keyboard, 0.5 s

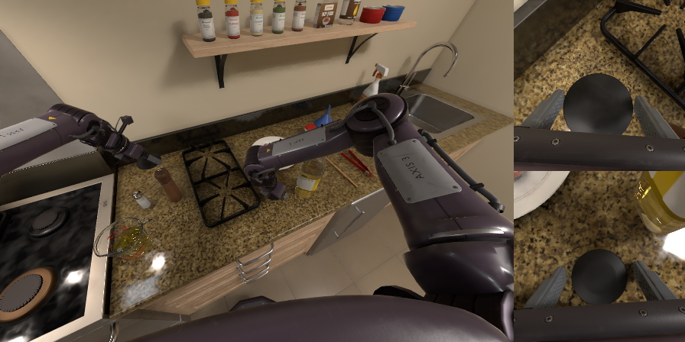R 77 619 427, 27 90 35, 79 0 -61, 87. L -435 503 505, 19 90 40, 91 0 -41, 91. Base. Head -10 49. Camera 1544, 0 75 66, 100 0 0

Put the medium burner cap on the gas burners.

R> x6 L> x3
